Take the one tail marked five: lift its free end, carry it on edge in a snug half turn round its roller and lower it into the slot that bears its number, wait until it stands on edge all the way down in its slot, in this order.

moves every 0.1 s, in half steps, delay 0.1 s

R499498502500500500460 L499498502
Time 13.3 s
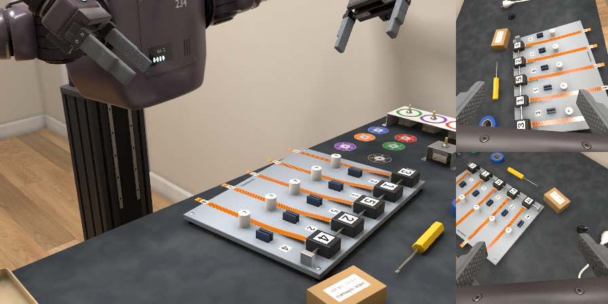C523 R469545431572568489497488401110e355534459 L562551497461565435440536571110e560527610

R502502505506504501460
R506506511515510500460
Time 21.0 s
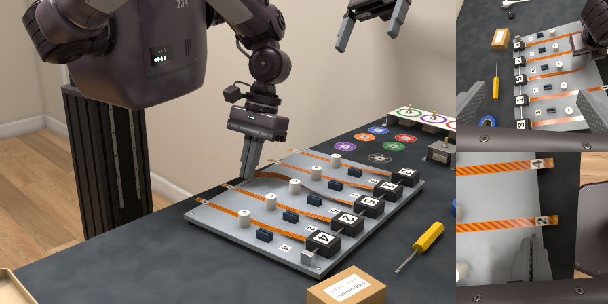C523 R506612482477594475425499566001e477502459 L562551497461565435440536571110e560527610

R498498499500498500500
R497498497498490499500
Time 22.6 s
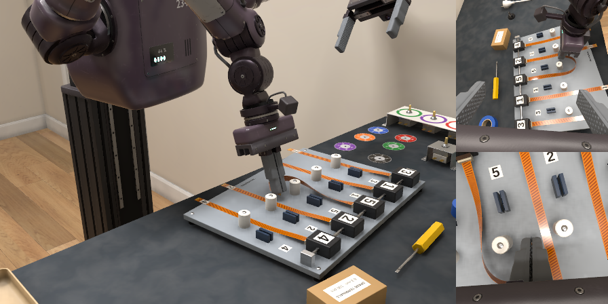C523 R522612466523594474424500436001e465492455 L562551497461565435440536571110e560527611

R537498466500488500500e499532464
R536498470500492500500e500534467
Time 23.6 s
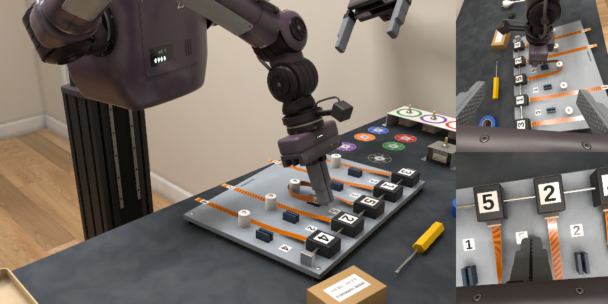C523 R541610453526593476430501428001e465504443 L562551497461565435440536571110e560527611

R515494505498500499500
R512496508
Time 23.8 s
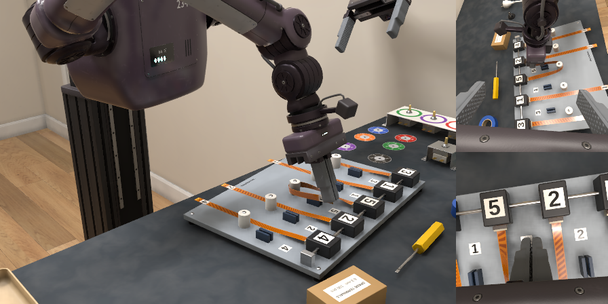C523 R543610453526593475430501428001e466504444 L562551497461565435440536571110e560527611

R510498507
R505504504500498500500
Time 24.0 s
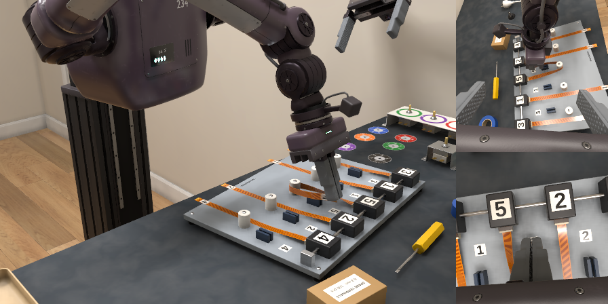C523 R544609454526593475430500428001e468505446 L562551497461565435440536571110e560527611

R502508501500496500500
R498512499502496501500
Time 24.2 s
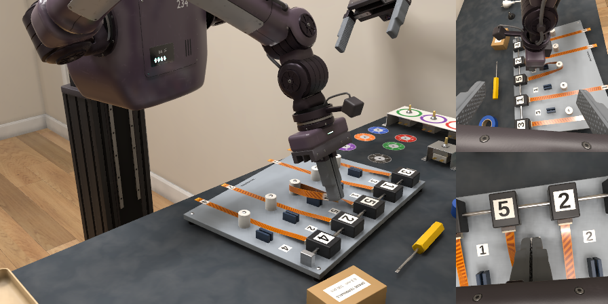C523 R545610454526593475431500428001e469505446 L562551497461565435440536571110e560527611

R498514499502496501500
R497512497504496502500
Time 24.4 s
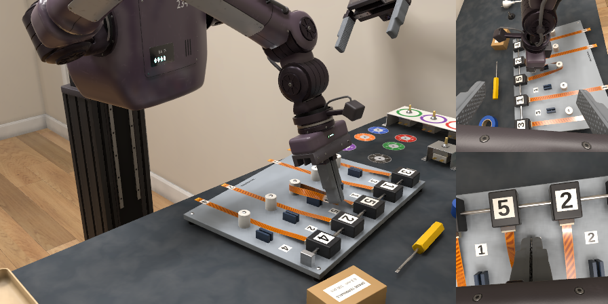C523 R545612454526594476432500427001e469506446 L562551497461565435440536571110e560527611

R496512498504496502500
R496510498502496501500
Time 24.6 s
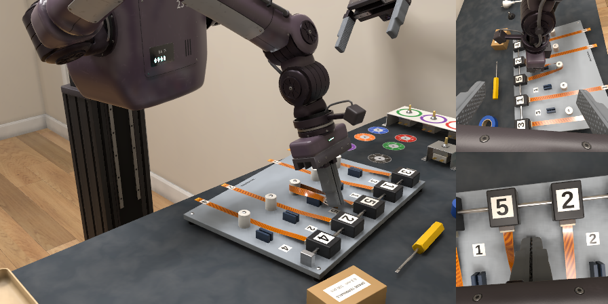C523 R545613454525594478433500426001e469507445 L562551497461565435440536571110e560527611

R498506499
R499504497
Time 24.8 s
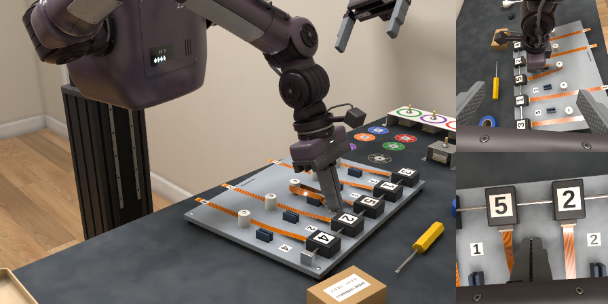C523 R545614454525594479434501425001e469507445 L562551497461565435440536571110e560527611

R499502497500500500500
hold
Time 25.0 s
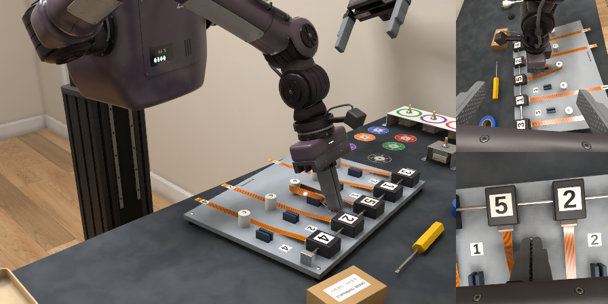C523 R545614454525594479434501425001e469507445 L562551497461565435440536571110e560527611

hold
R498500499497500497500
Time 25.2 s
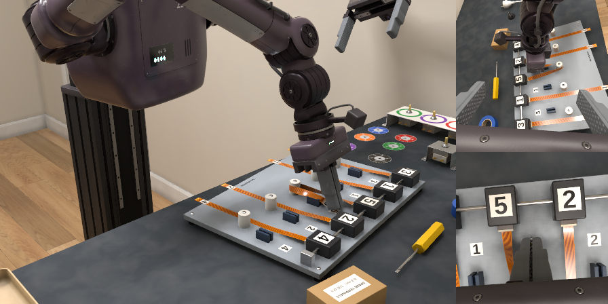C523 R545614454525595479434500425001e469508445 L562551497461565435440536571110e560527611

R498496499493500492500
R498490499487500485500e499500497
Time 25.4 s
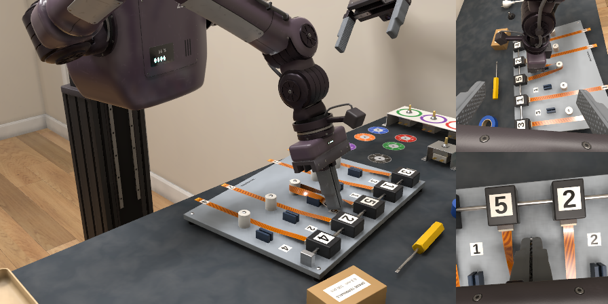C523 R545614454526594478434500425001e469507445 L562551497461565435440536571110e560527610

R498484499482502481500e499506493
R498482499481504478500
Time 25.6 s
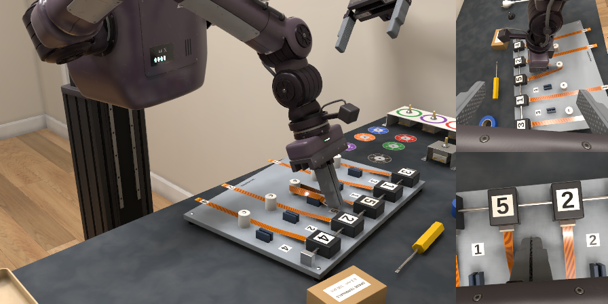C523 R545613454532591472434500425001e468507444 L562551497461565435440536571110e560527611

R498482499480506480500
R500484500487506485500
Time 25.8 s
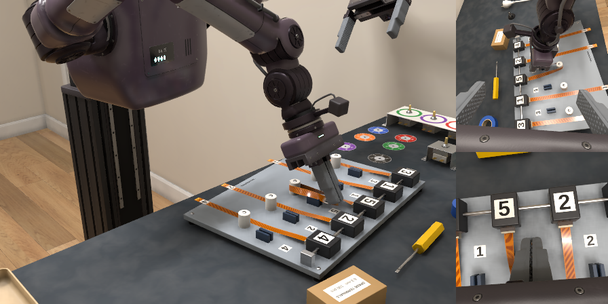C523 R545611454538586465432500426001e468507444 L562551497461565435440536571110e560527611

R501490503493504492500
hold
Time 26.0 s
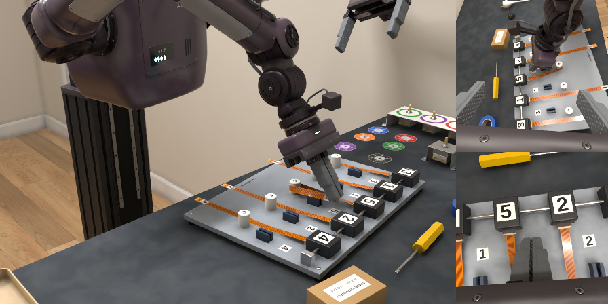C523 R545610454541583462431500427001e469506445 L562551497461565435440536571110e560527611

hold
hold
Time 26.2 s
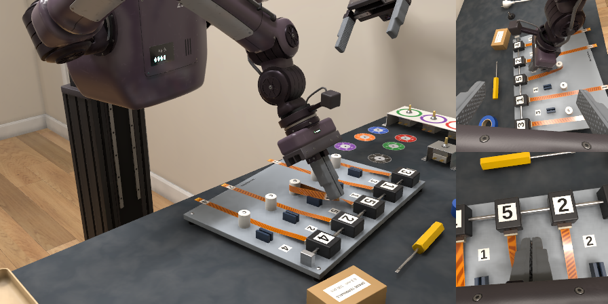C523 R545609454541582460431499428001e470506446 L562551497461565435440536571110e560527611

hold
R498500499
R499502497504500502500
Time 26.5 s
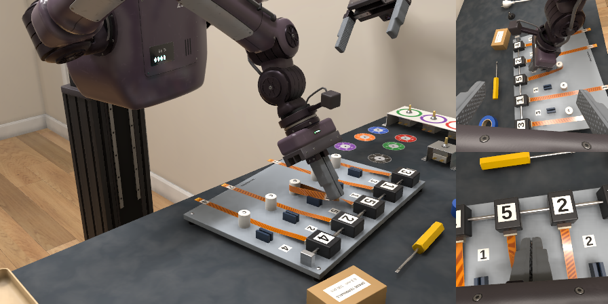C523 R545609454541582460431500428001e470506446 L562551497461565435440536571110e560527611

R499506497507498503500
R498510499508496506500
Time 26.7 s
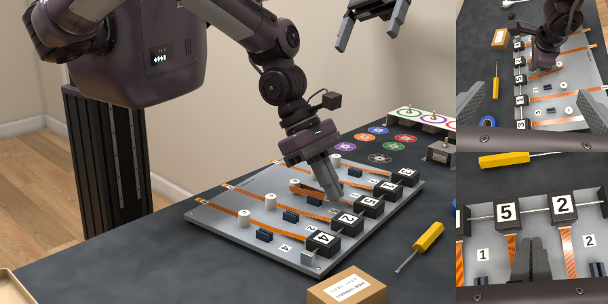C523 R545609454540583461431500428001e470506446 L562551497461565435440536571110e560527611

R496512498508496510500
R498512499510496511500
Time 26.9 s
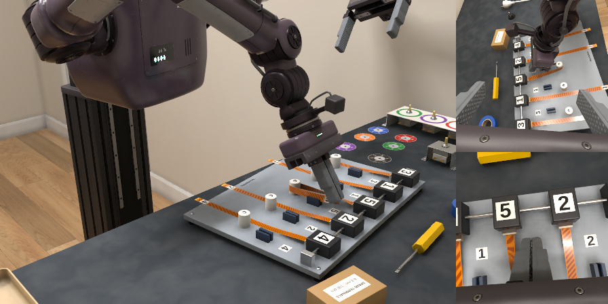C523 R545611454538586465432500427001e469507445 L562551497461565435440536571110e560527611

R498510499511496509500
R499508497509496509500e498520486
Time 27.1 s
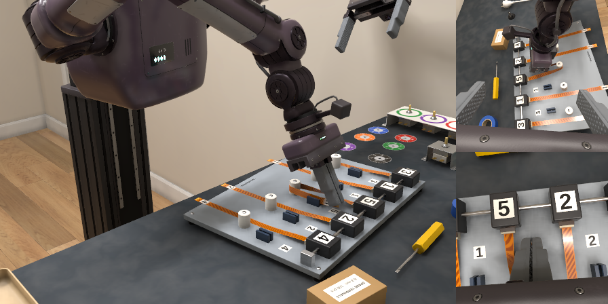C523 R545612454535589469433500426001e469508444 L562551497461565435440536571110e560527611

R497506497506496507500e499524487
R496506498504498506500
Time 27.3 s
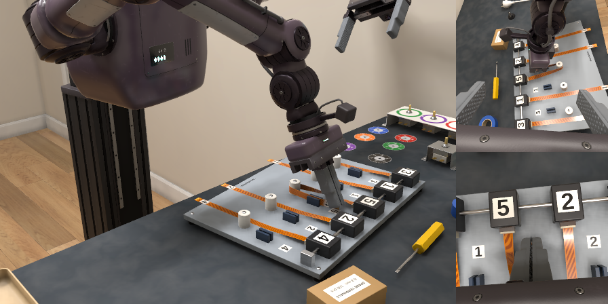C523 R545613454532591472434500425001e468510442 L562551497461565435440536571110e560527611

hold
hold
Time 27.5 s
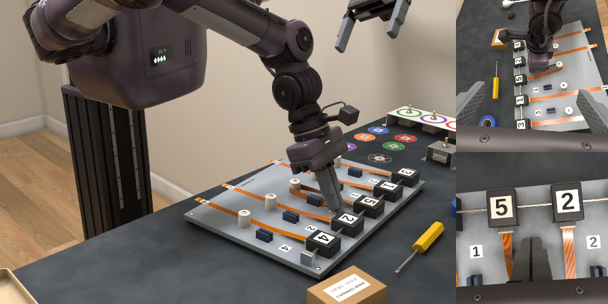C523 R545614454530592474434500425001e468511441 L562551497461565435440536571110e560527611

hold
hold
R492500503
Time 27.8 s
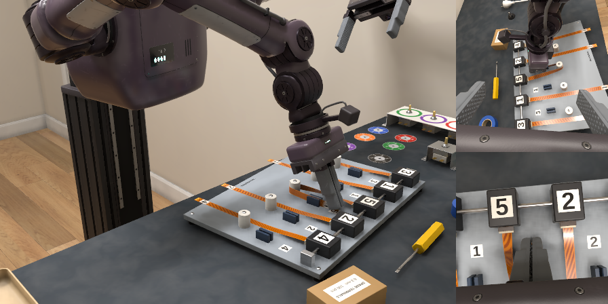C523 R545614454530592474434500425001e468511441 L562551497461565435440536571110e560527611

R489500506500500500513
R490500507
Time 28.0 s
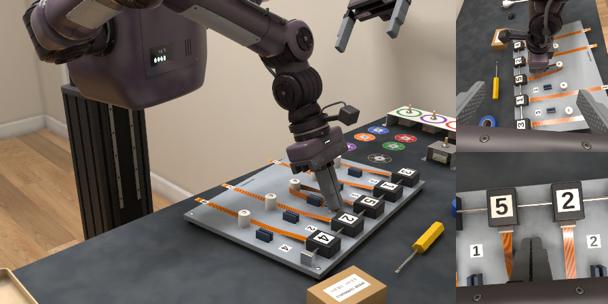C523 R545614454530592474434500425001e468511441 L562551497461565435440536571110e560527611

hold
hold
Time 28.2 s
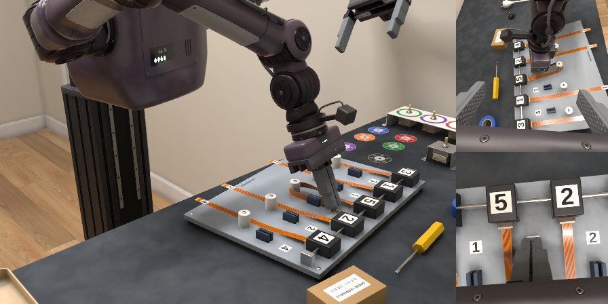C523 R544614455530592474434500425001e468511441 L562551497461565435440536571110e560527611

hold
hold
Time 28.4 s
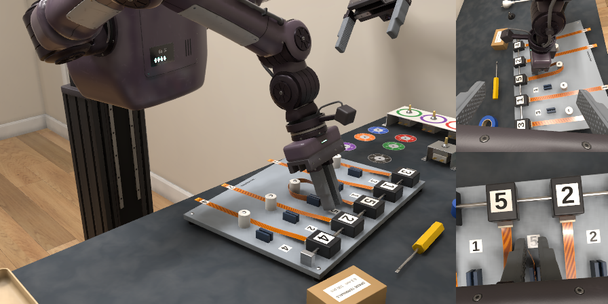C523 R544614455530592474434500425014e468511441 L562551497461565435440536571110e560527611

hold
R496490500
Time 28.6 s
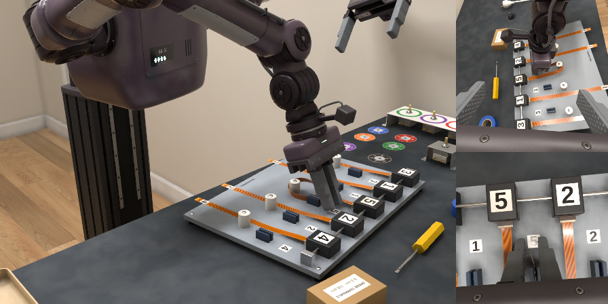C523 R544614455530592474434500425014e468511441 L562551497461565435440536571110e560527611

R495478502
R490460507498496495500
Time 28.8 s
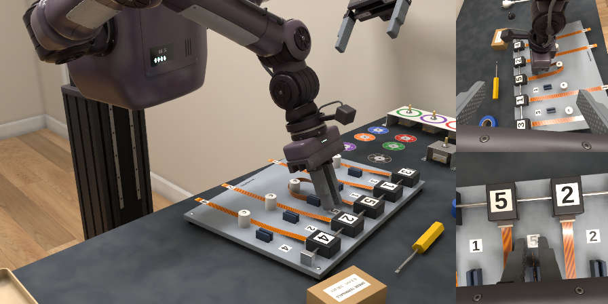C523 R544613455530592474434500425014e468511441 L562551497461565435440536571110e560527611

R485444513495494491540
R476432520491490485540
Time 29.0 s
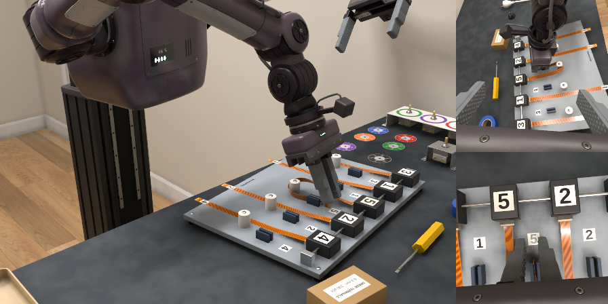C523 R543611455530591474434500424014e466508441 L562551497461565435440536571110e560527611

R469428525487484481540
R463432534487484481540
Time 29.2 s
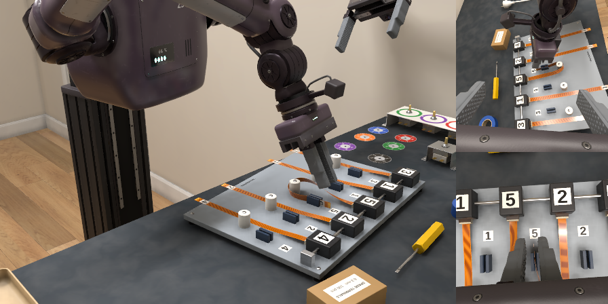C523 R541602458537588472438501422014e461504440 L562551497461565435440536571110e560527611

R458440540487484481540
R452448544487484481540
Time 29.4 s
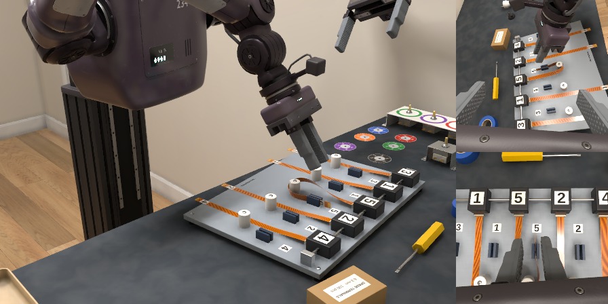C523 R537595461546584470443502418028e456500440 L562551497461565435440536571110e560527611

R448456547488486483540
R450466543491488487540
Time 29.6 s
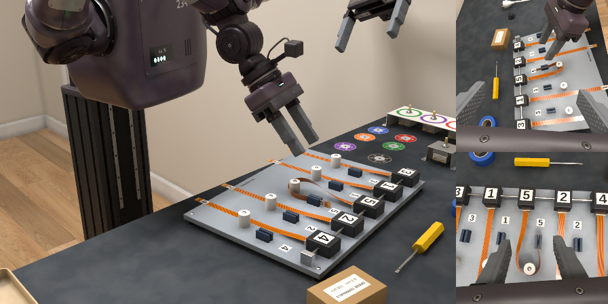C523 R532589466554578469449501414057e452496440 L562551497461565435440536571110e560527611

R456476539492490488539e491474520
R467484529495494491500
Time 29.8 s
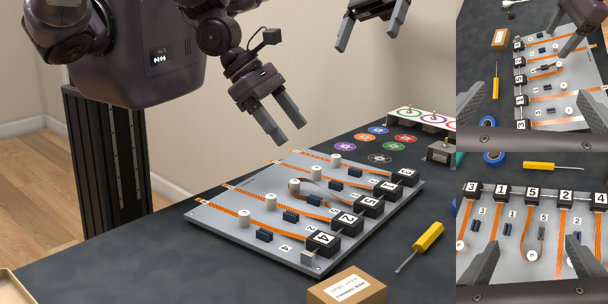C523 R526585471559574469453501412086e450493442 L562551497461565435440536571110e560527611

R479490517497496497500
R490496507
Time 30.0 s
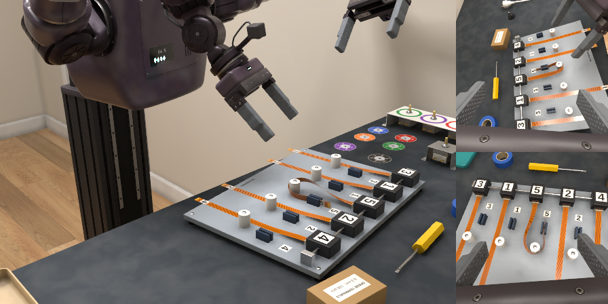C523 R523583475563571469455501411110e449490444 L562551497461565435440536571110e560527610

hold
R497500501
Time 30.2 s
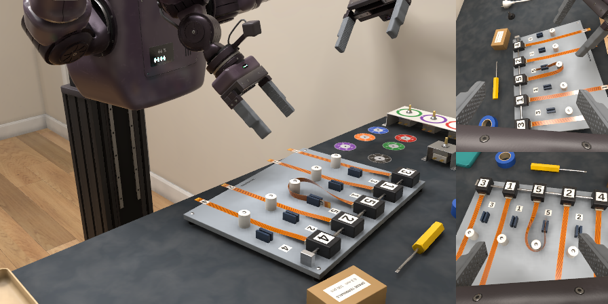C523 R522582476563571469456500410110e449490445 L562551497461565435440536571110e560527610

hold
hold
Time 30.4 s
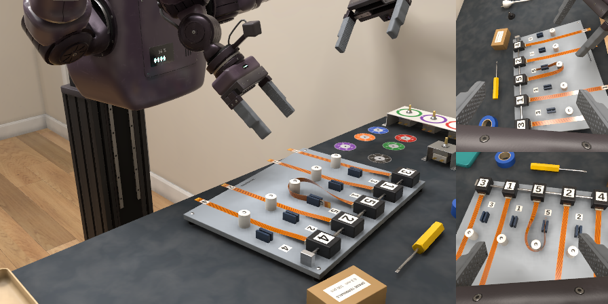C523 R522583476563571469456500410110e449490445 L562551497461565435440536571110e560527610

hold
hold
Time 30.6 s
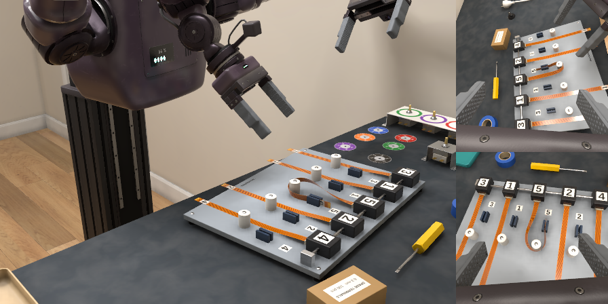C523 R522583476563571469456500410110e449490445 L562551497461565435440536571110e560527610

hold
hold
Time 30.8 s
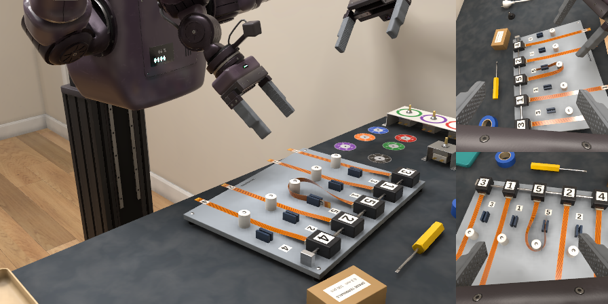C523 R522583476563571469456500410110e449490445 L562551497461565435440536571110e560527610

hold
hold
